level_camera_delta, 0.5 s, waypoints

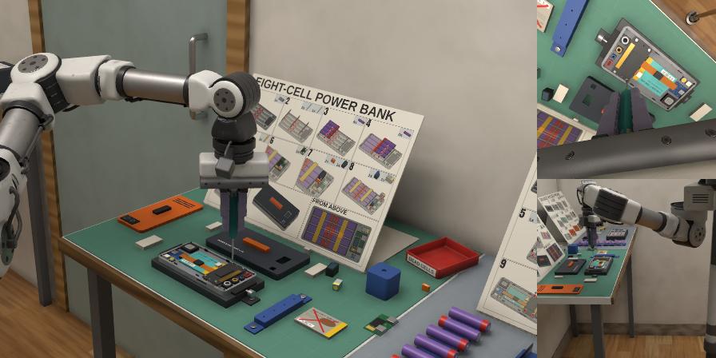R -43 510 1039, 0 100 0, -99 0 -11, 14. Base. Camera 1466, 1 38 92, 100 -3 0

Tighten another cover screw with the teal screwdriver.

R500505500500548500486 B499500500
